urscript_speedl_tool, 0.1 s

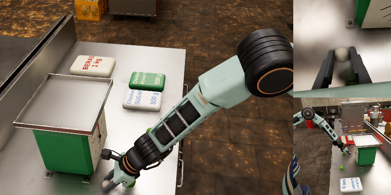R -128 784 518, -63 78 -2, -3 0 100, 29. Camera 791, 0 63 77, 100 -1 0

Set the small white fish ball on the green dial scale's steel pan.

speedl(in_tool([0.044, -0.001, -0.112, -0.03, 0.04, 0.03]), a=5)
rq_move(194)
